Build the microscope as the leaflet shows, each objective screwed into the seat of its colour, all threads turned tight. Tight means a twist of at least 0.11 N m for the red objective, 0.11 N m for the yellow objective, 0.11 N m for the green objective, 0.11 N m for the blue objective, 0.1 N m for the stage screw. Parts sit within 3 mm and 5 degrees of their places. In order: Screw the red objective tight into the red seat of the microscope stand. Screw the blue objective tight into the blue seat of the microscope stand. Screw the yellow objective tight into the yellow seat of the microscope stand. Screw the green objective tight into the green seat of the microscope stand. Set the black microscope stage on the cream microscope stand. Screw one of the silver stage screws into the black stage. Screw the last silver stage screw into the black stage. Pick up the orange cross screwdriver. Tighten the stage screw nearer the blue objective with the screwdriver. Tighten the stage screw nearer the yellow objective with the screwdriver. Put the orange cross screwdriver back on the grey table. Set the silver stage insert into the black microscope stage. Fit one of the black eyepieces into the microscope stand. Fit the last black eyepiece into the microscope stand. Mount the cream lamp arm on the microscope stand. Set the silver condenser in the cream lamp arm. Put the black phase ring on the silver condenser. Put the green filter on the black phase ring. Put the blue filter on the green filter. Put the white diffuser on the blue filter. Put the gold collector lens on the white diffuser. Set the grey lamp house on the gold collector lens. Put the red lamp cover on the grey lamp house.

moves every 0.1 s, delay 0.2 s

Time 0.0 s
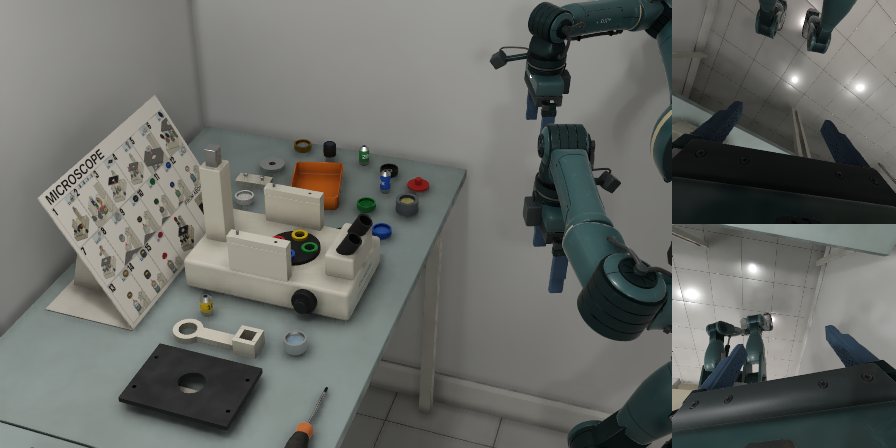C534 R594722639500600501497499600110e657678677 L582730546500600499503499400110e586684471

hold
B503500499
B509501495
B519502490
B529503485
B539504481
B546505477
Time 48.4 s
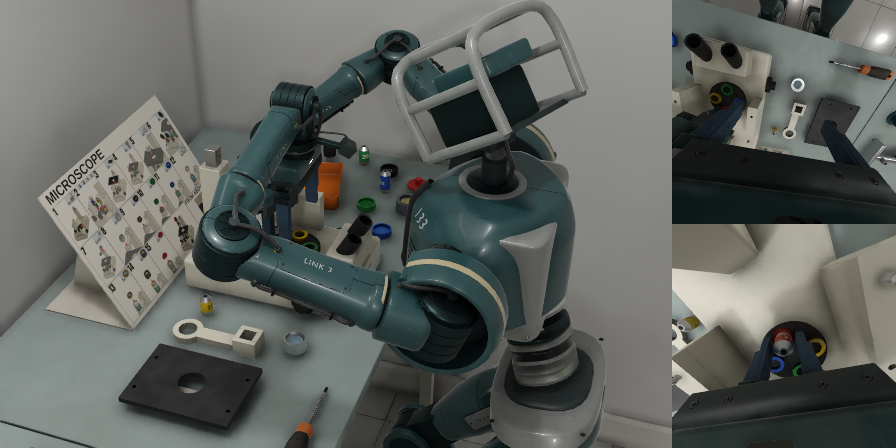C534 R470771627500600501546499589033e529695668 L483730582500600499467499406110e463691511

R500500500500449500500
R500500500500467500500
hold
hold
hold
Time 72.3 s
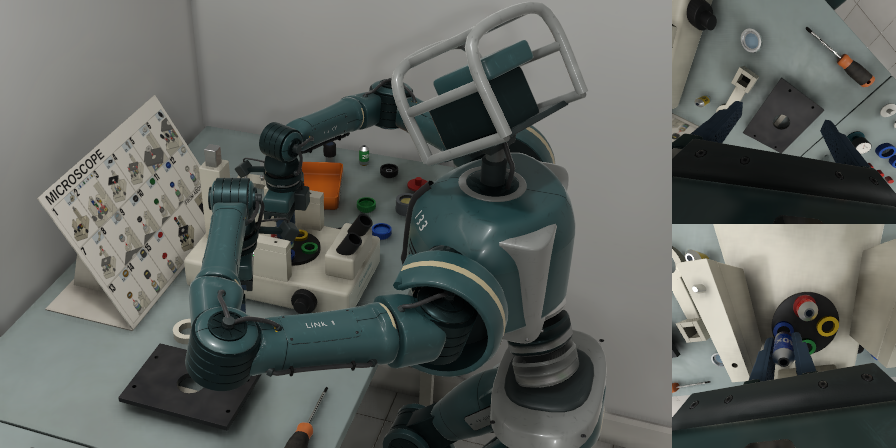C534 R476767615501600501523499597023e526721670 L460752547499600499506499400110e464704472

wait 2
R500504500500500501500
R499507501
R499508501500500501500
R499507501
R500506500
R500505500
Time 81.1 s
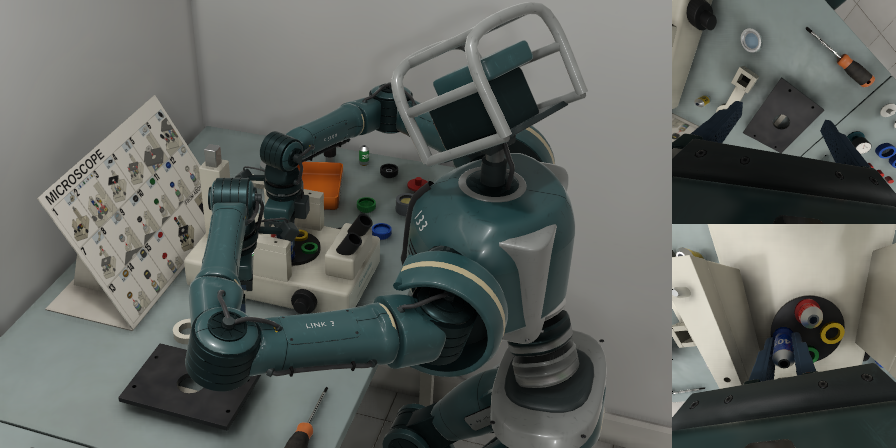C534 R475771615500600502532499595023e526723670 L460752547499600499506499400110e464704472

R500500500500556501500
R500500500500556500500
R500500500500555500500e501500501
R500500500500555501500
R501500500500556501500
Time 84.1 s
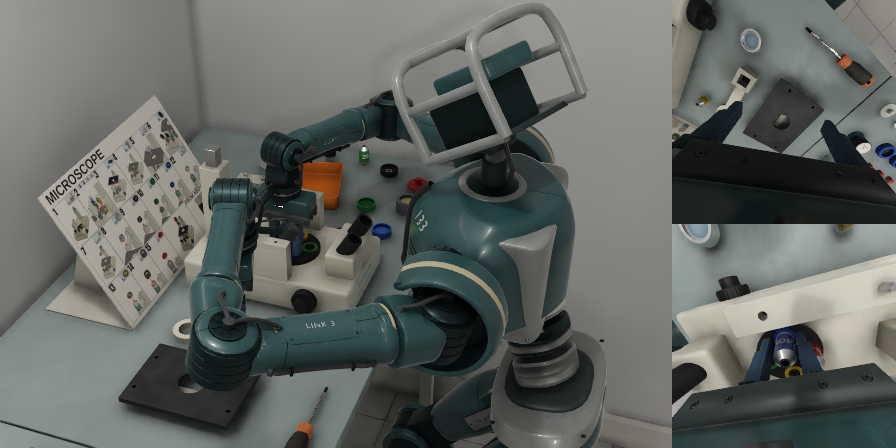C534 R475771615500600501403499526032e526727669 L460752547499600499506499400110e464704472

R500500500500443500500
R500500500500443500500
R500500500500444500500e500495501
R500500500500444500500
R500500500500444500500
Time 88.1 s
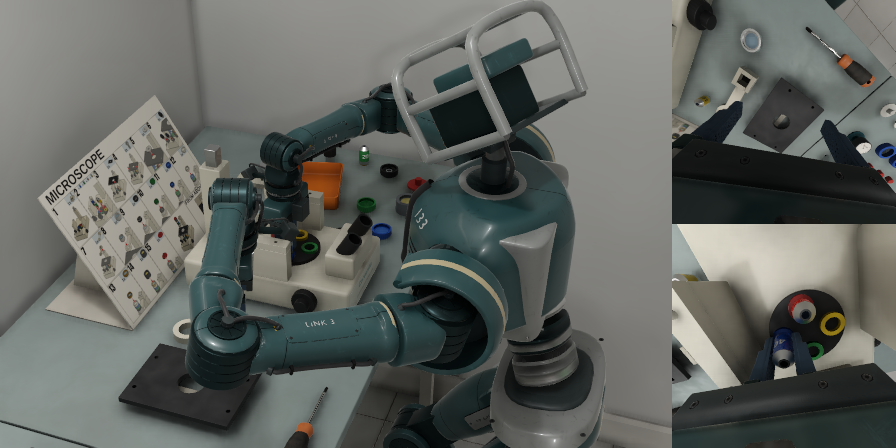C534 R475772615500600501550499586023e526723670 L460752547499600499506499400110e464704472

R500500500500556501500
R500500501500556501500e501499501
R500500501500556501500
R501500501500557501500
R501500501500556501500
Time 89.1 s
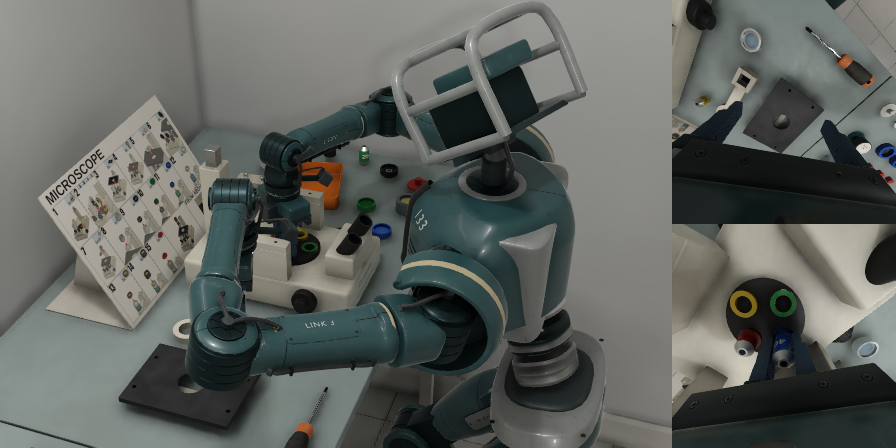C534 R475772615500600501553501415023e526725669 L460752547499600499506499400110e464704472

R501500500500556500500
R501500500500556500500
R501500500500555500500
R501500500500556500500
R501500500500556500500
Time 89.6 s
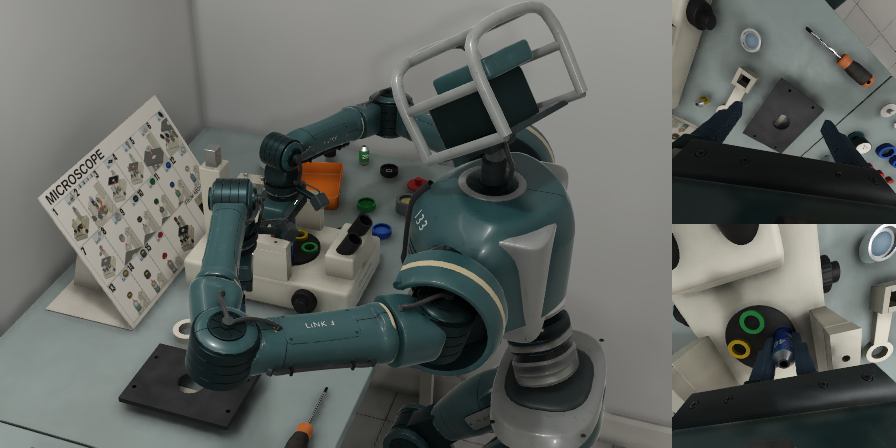C534 R475772615500600501456501410023e526726669 L460752547499600499506499400110e464704472

R501500500500556500500
R501500500500556500500e501500501
R501500500500556500500
R501500500500552500500
R501500500500534500500
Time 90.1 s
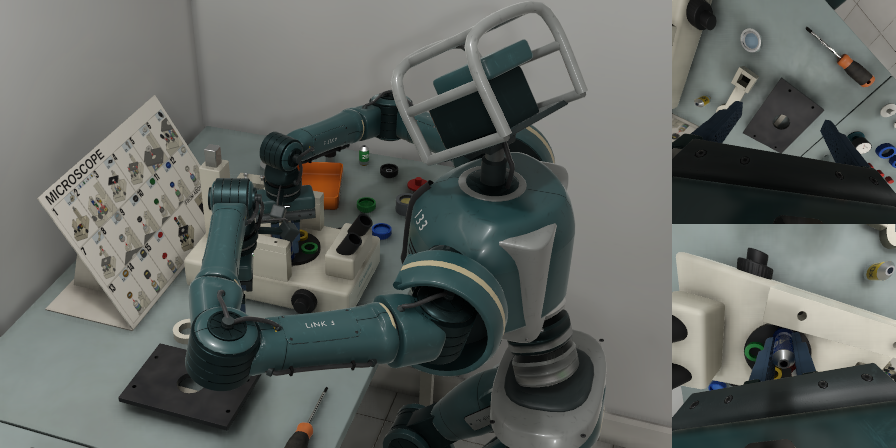C534 R475772615500600501400500492023e526727669 L460752547499600499506499400110e464704472

hold
hold
hold
R500500500500499500510
R500500500500494500509
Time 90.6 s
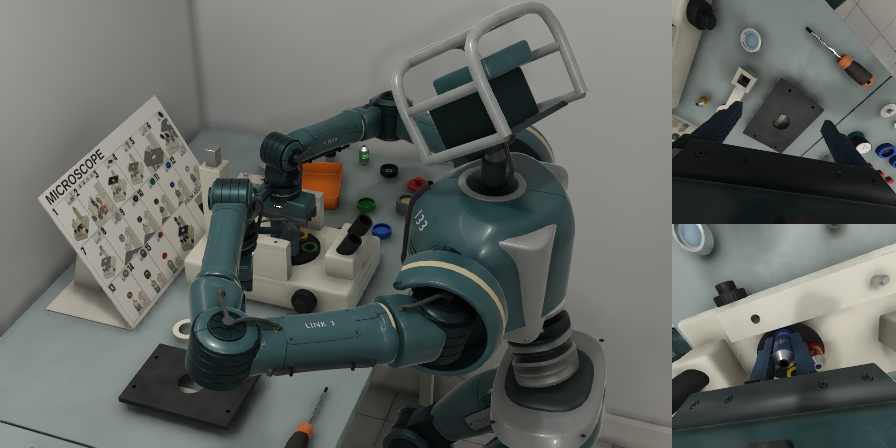C534 R475772615500600501409499540023e526728669 L460752547499600499506499400110e464704472

R500500500500475500500
R500500500500456500500
R500500500500446500500
R500500500500444500500
R500500500500444501500
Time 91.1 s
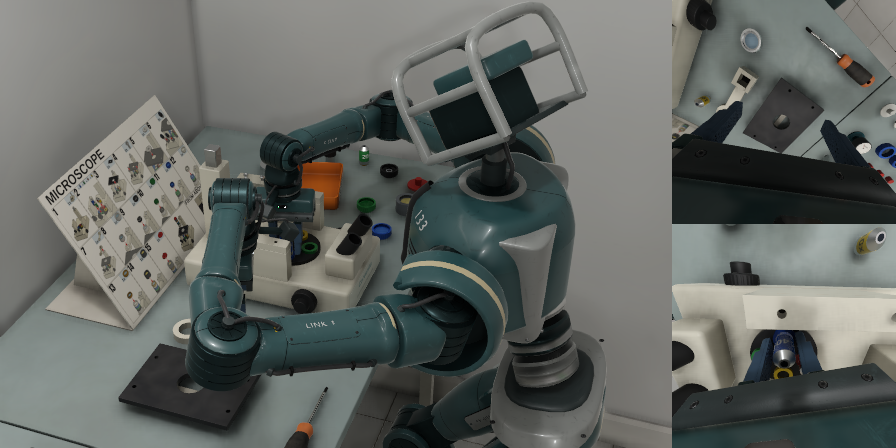C534 R475772615500600501400500498032e526727669 L460752547499600499506499400110e464704472

R500500500500444501500
R500500500501444500500
R500500500501444500500e499494500
R500499500500444500500
R500499500500444500500
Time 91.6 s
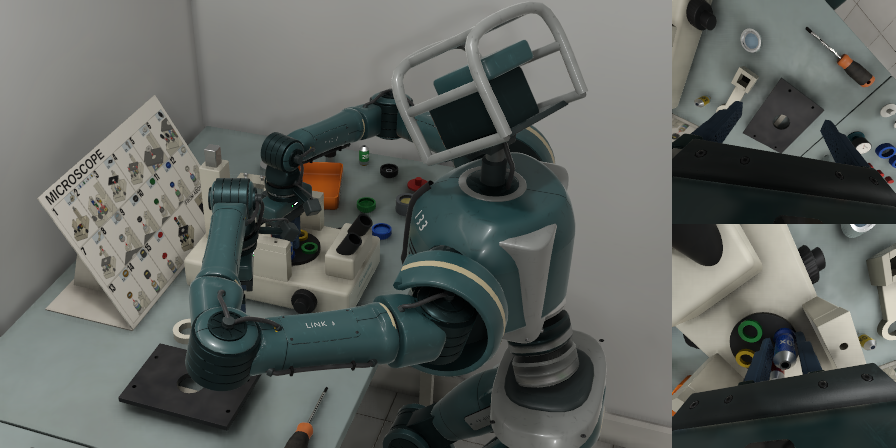C534 R475772615499600502449501414032e526727670 L460752547499600499506499400110e464704472

R500500500500443500500
R500500500500444500500
R500500500500444499500
R500500500500444500500
R500500500500444500500
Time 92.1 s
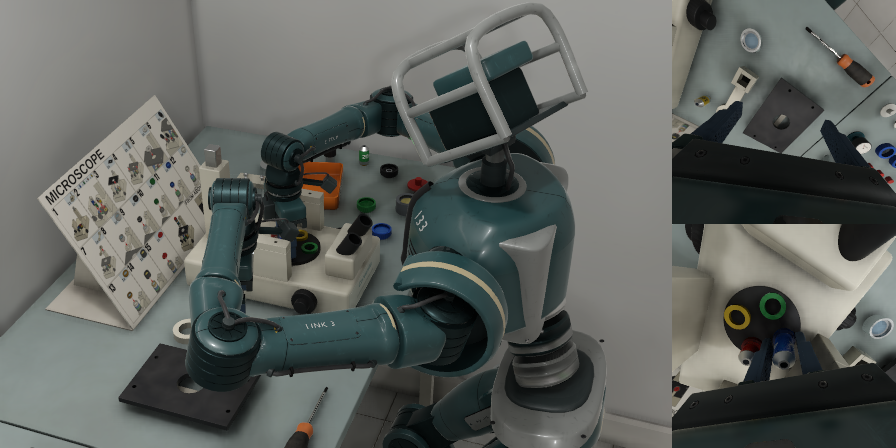C534 R475772615499600501548501412032e526725670 L460752547499600499506499400110e464705472

R500500500500444500500
R500500500501444500500
R500500500501445500500
R500500500500443500500e500496500
R500500500500444499500
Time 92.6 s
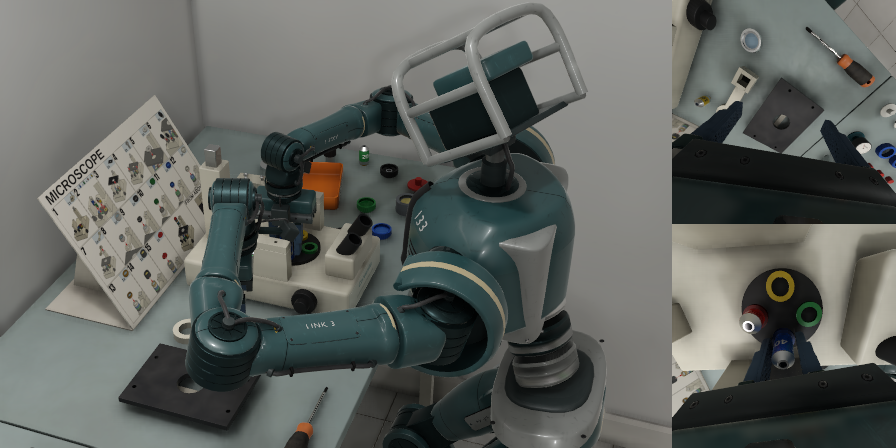C534 R475772615499600502600501495032e526725670 L460752547499600499506499400110e464705472

R500500500500444500500
R500500500500444500500
R500500500500444500500
R500500500500444500500
R500500500500444500500
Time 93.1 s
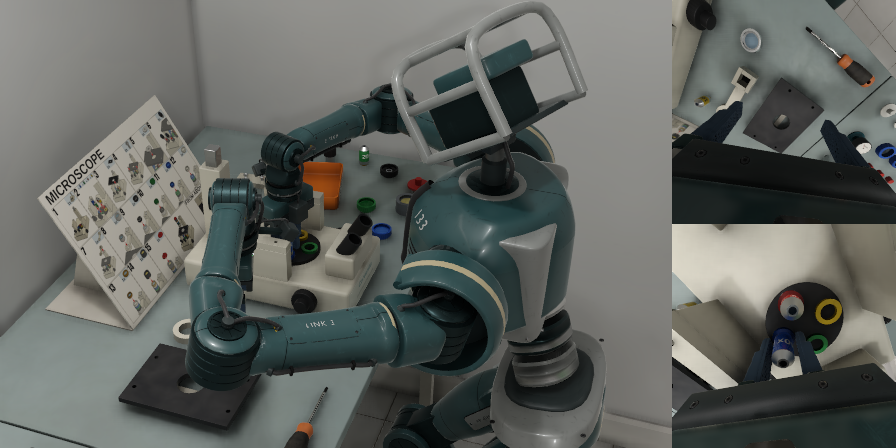C534 R475772615499600501556500583032e526724670 L460752547499600499506499400110e464704472

R500500500501444500500
R500500500501444500500
R500500500501447500500
R500500500500467499500
R500500500500488500500
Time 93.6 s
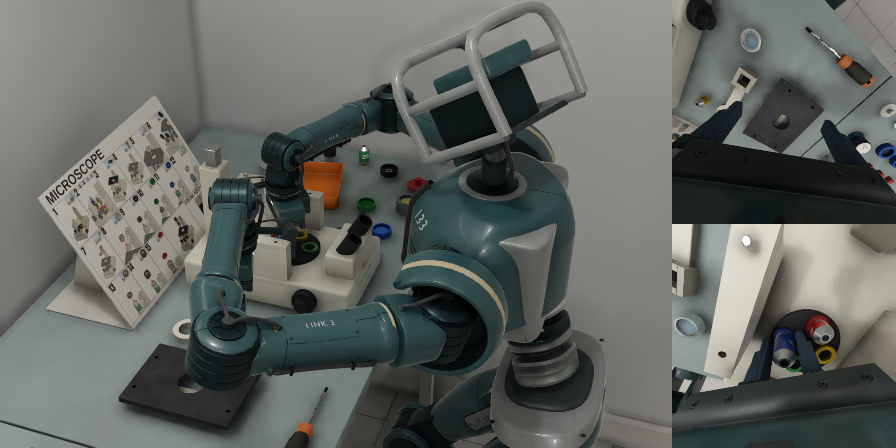C534 R475772615499600501459498591032e526723670 L460752547499600499506499400110e464704472

R499500500500498500500
hold
R500500500
R500500500500501500468
hold
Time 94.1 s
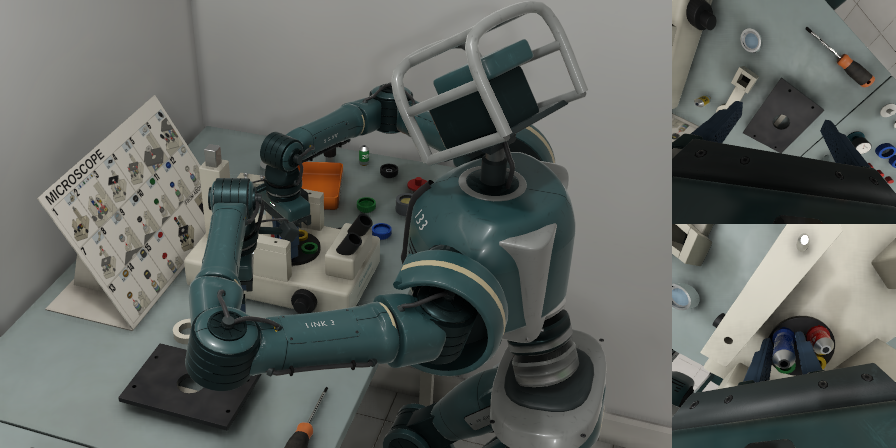C534 R475772615499600501441499581032e526723670 L460752547499600499506499400110e464704472

R500500500500506500500
R500500500500524500500e501498501
R500500500500544500500
R500500500500554500500
R500500500500556500500
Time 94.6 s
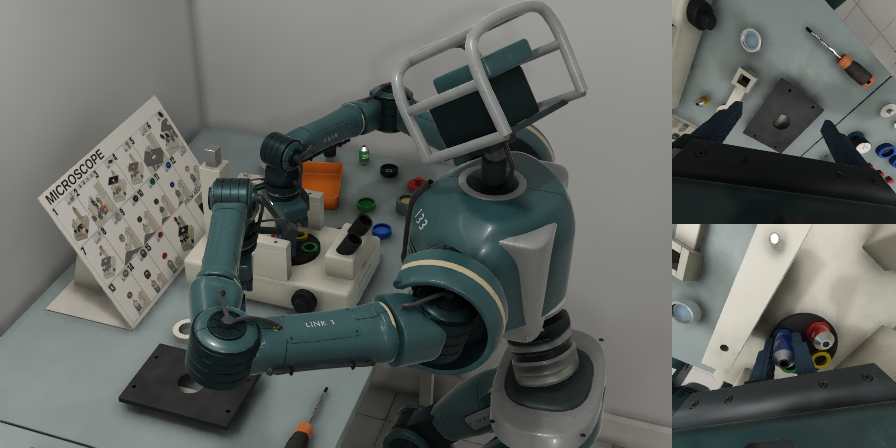C534 R475772615500600501463499593024e526723670 L460752547499600499506499400110e464704472

R500500500500556501500
R500500500500556501500
R500500500500556500500e500498501
R500500500500557501500
R500500500500556501500
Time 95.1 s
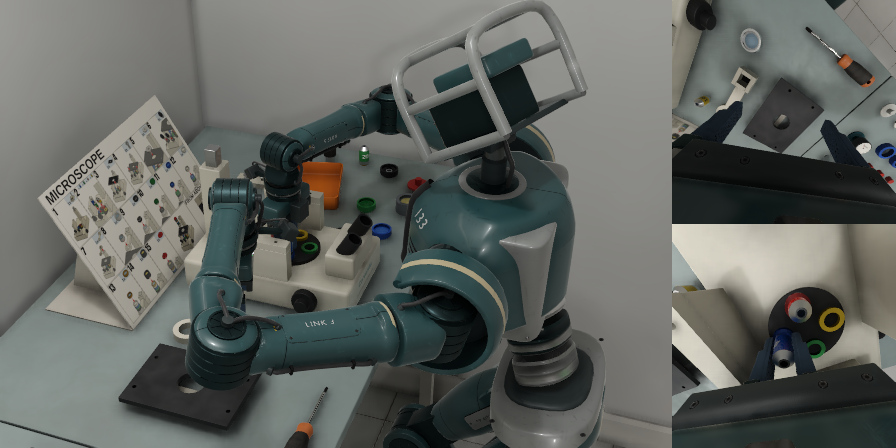C534 R475772615500600501559499581023e526724670 L460752547499600499506499400110e464704472

R500500500500556501500
R500500500500556501500
R500500500500556501500
R501500500500556501500
R501500500500556501500
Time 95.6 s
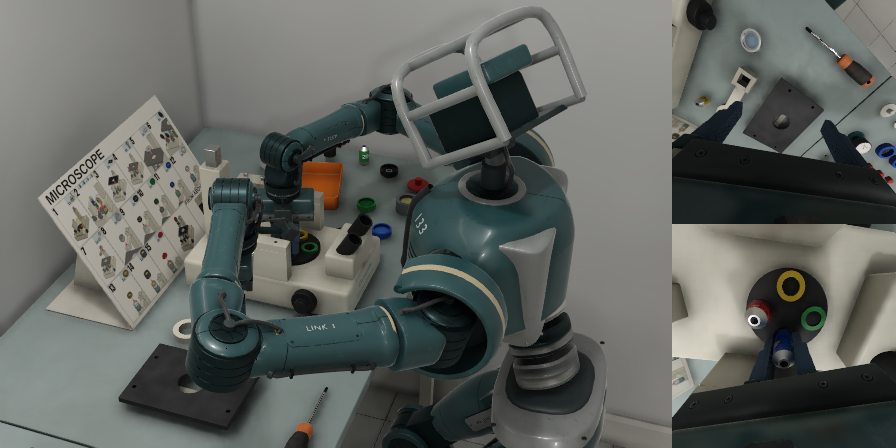C534 R475772615500600501600500492023e526724670 L460752547499600499506499400110e464705472

R501500500500556501500
R501500500500557501500
R501500500500556501500
R501500500500556500500
R501500500500557500500
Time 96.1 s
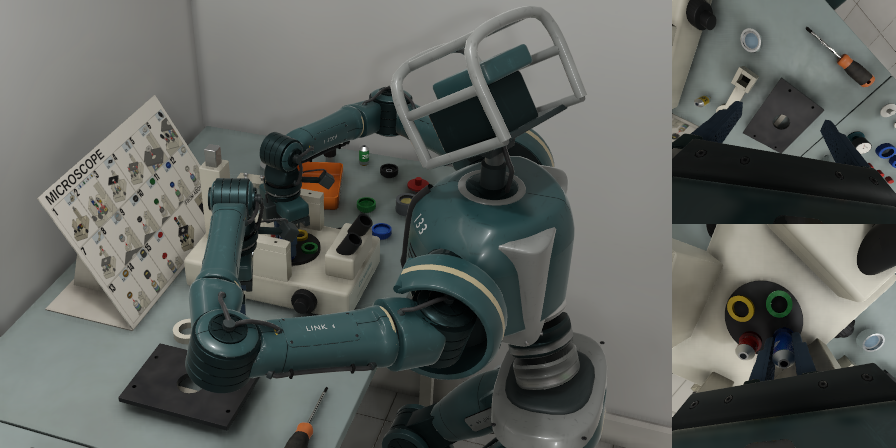C534 R475772615500600501545501411023e526725670 L460752547499600499506499400110e464705472

R501500500500556501500
R501500500500556500500
R501500500500556500500
R501500500500556500500
R501500500500556500500
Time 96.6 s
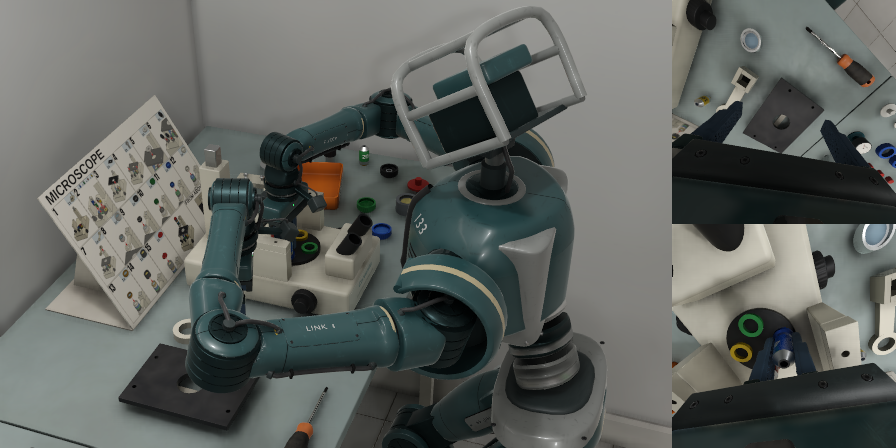C534 R475772615500600501447501415023e526726670 L460752547499600499506499400110e464705472

R501500500500557500500
R501500500500556500500
R501500500500556500500
R501500500500552500500
R501500500500533500500
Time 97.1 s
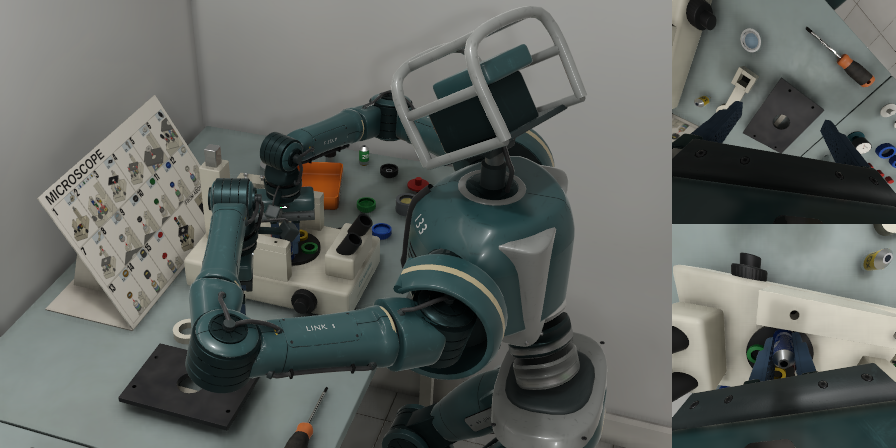C534 R475772615500600501400500502023e526727669 L460752547499600499506499400110e464705472

R501500500500513500500
hold
hold
R501500500500498500510
R501500500500494500509
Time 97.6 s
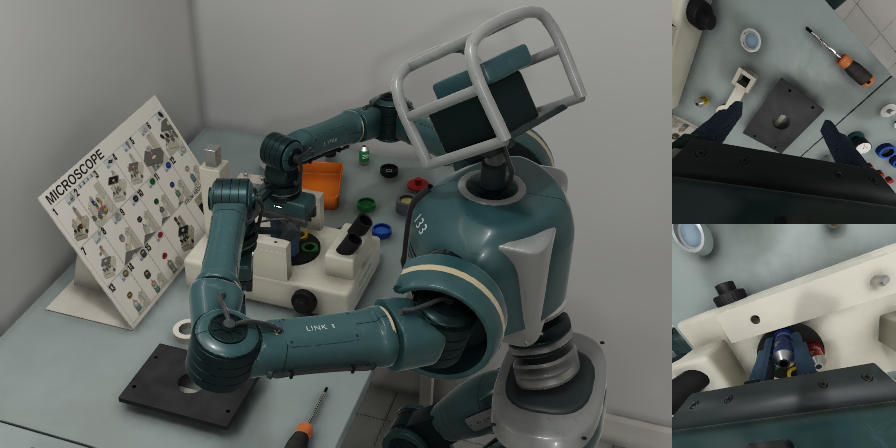C534 R475772615500600501409499541023e526728669 L460752547499600499506499400110e464705472

R500500500500477500500
R499500500500459500500
R499500500500450500500
R500500500500448500500
R500500500500448500500
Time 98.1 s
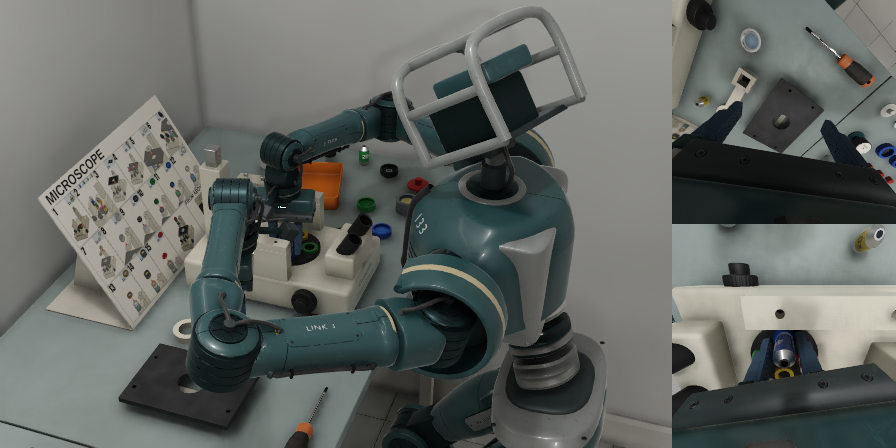C534 R475772615500600501400500501032e526728669 L460752547499600499506499400110e464705472

R500500500500448500500
R500500500500449500500
R500500500500448500500
R500500500500448500500
R500500500500448500500
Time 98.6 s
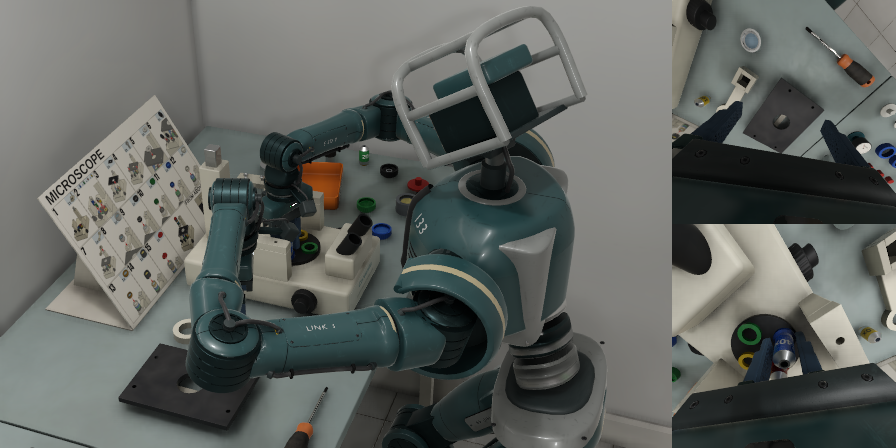C534 R475772615500600501440501420032e526728669 L460752547499600499506499400110e464705472

R500500500500449500500e501496501
R500500500500448500500
R500500500500448500500
R500501500500449500500
R500500500500448500500
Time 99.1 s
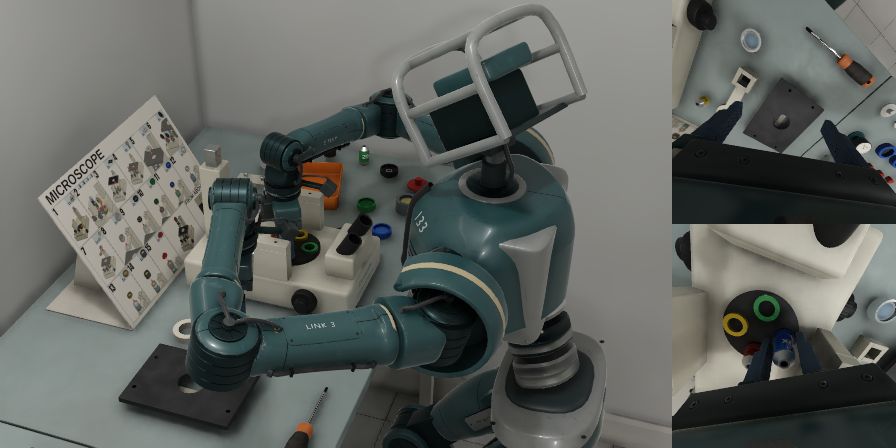C534 R475772615500600501530501405032e526726669 L460752547499600499506499400110e464705472

R500500500500448500500
R500500500500448500500
R500500500500452500500
R500499500500469500500
hold
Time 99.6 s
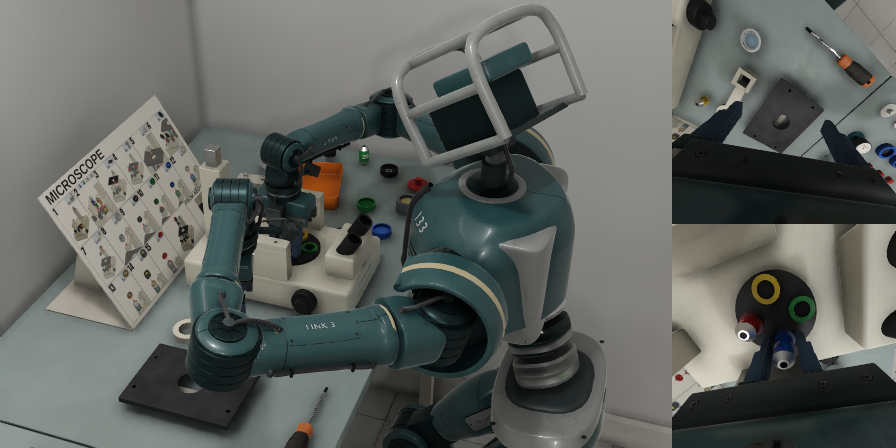C534 R475772615499600501595501469032e526726670 L460752547499600499506499400110e464705472

R500500500
hold
R500500500500500500468
R500500500500501500500
R500500500500506500500
R500500500500522500500
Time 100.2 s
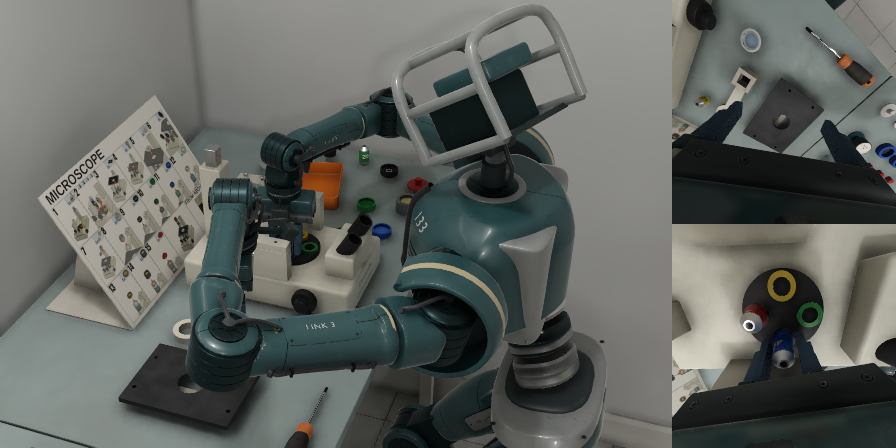C534 R475772615499600501599501487028e526726670 L460752547499600499506499400110e464705472

R501500500500539500500
R501500500500547500500
R501500500500549500500e500499500
R501500500500549500500
R501500500500549500500
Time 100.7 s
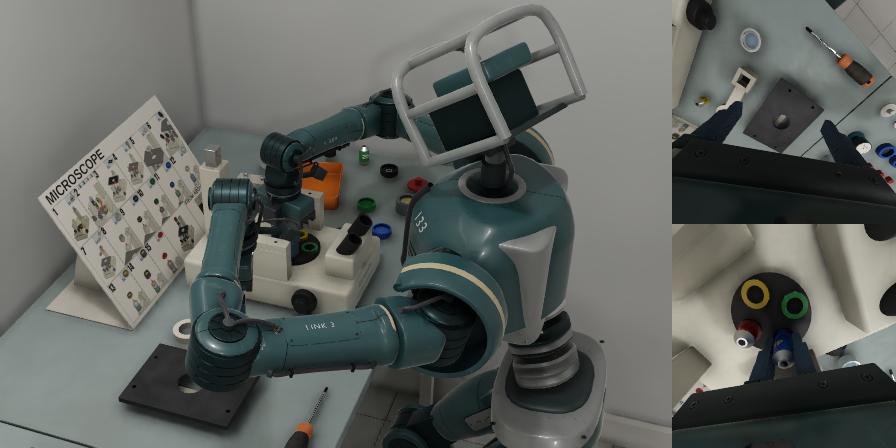C534 R475772615499600501576501435023e526726670 L460752547499600499506499400110e464705472

R501500500500550500500
R501500500500550500500
R501500500500549500500
R501500500500550501500
R501500500500550501500e500499500
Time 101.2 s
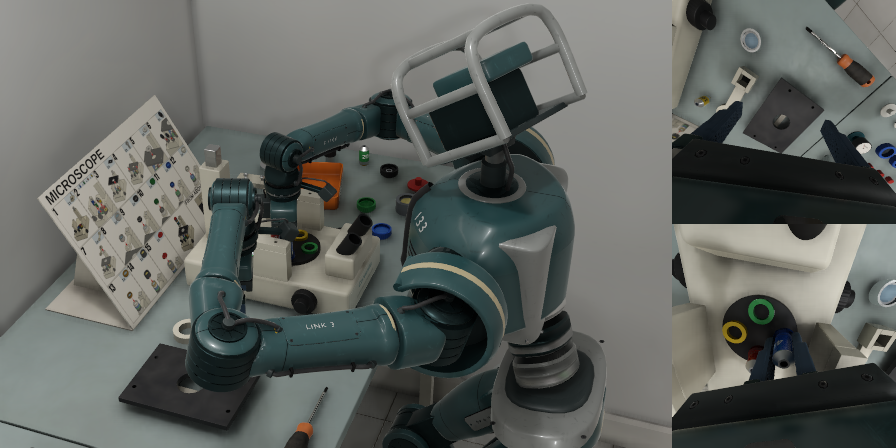C534 R475772615500600501496501400023e526727669 L460752547499600499506499400110e464705472

R501500500500549500500
R501500500500549500500
R501500500500548500500
R501500500500543500500
R501500500500536500500
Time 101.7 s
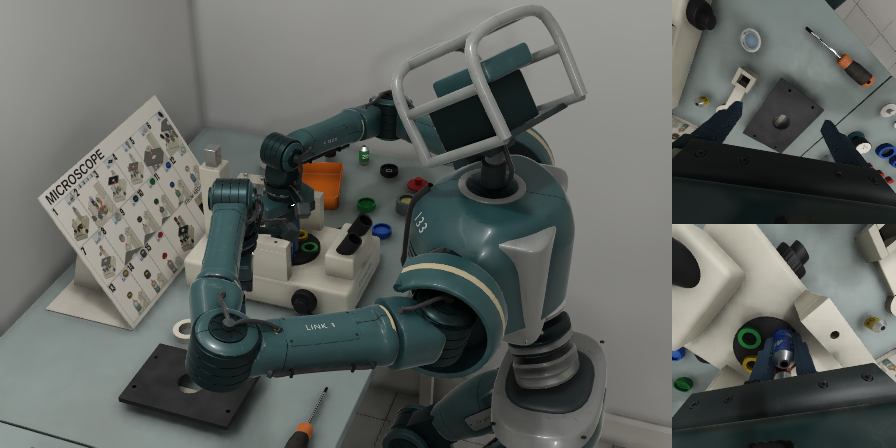C534 R475772615500600501419500442023e526727669 L460752547499600499506499400110e464705472

R501500500500527500500
R501500500500519500500
R501500500500511500500
hold
hold
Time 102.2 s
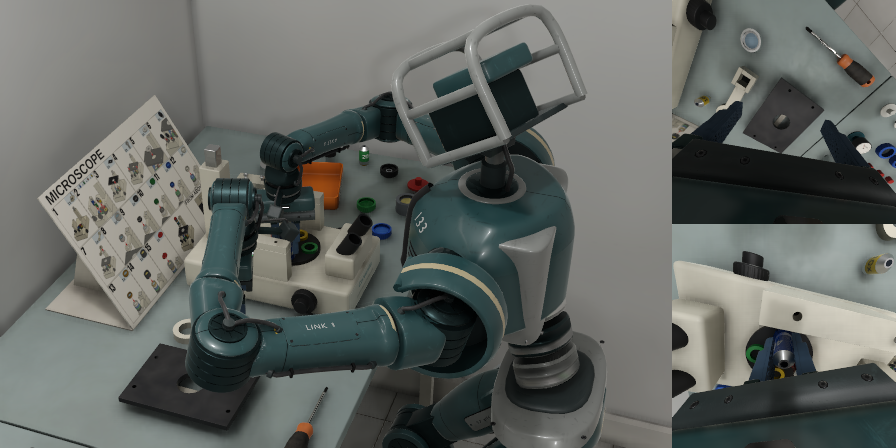C534 R475772615500600501400500490023e526728669 L460752547499600499506499400110e464705472

R501500501500500500510
R501500501500500500509
R500500500
hold
hold
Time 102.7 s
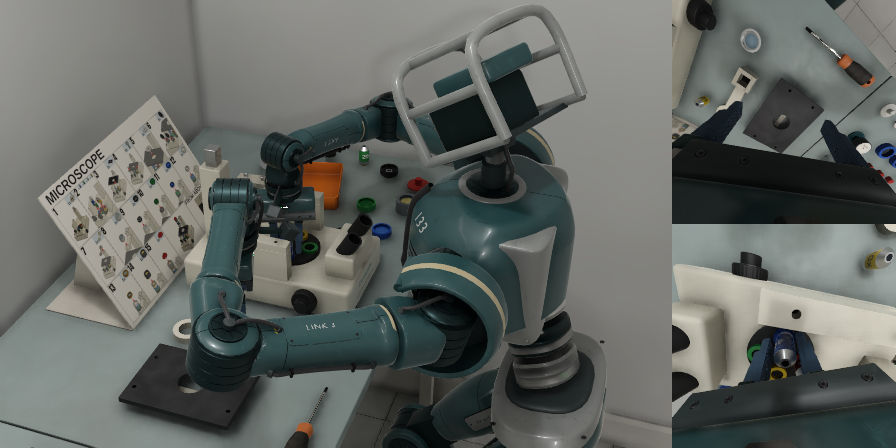C534 R475772616500600501400500492032e526728669 L460752547499600499506499400110e464705472

hold
R500488500
R500476500e498486500
R500467500e498473501
R499466499e498470499 Le500502501
R494464496e495467495
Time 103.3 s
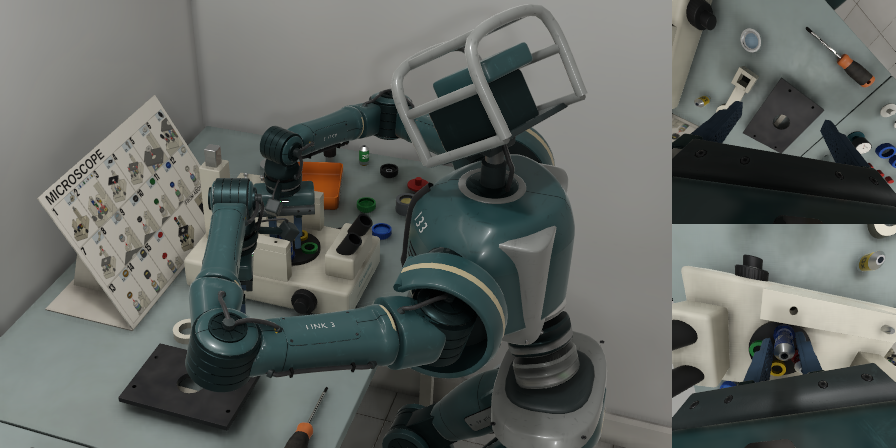C534 R475767615499600501400500492032e525725669 L460752547499600499506499400110e464705472

R486464492e489471489
R475472487e483472481
R465480482500501500500e477475473
R459492479500502500500e473485467
R456503477
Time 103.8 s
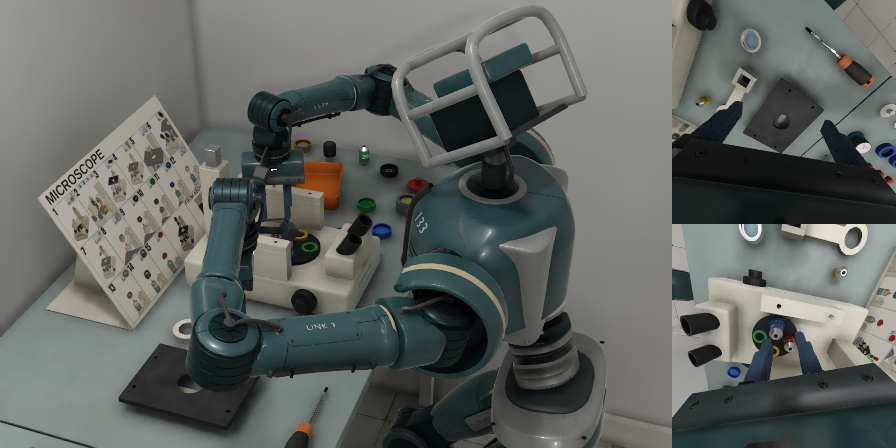C534 R469749612500600501400500492032e521709664 L460752547499600499506499400110e464705472

R457517478500501500500
R459528479500501500500
R466537482499502501500
R473543486
R480547491500501501500
